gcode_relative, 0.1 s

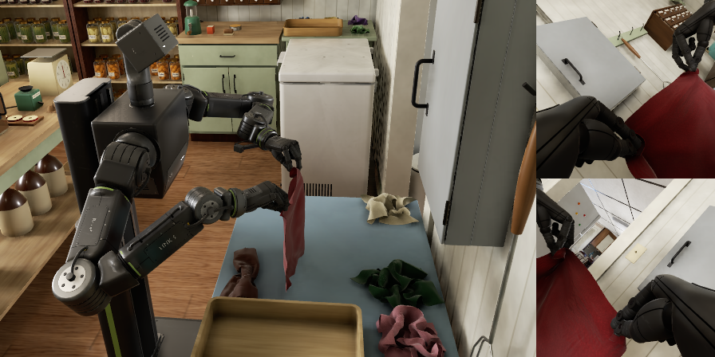R 438 -217 1041, 55 37 -75, 62 42 66, 0, tips 11 36 105, 19 38 104, 3 44 106, -9 36 47, -18 35 43. L 453 -18 1033, 49 -43 -75, -57 50 -66, 0, tips 12 -39 105, 21 -39 105, 2 -40 105, -8 -36 46, -18 -35 42. Base. Camera 561 -1253 1675, -13 87 -47, 99 13 -3

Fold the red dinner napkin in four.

T1 G91 G1 X6.3 Y-0.9 Z-2.8 A-0.4 B0.6 C0.0 S0.0
T2 G91 G1 X6.3 Y-0.1 Z-5.0 A0.1 B0.2 C0.1 S0.0
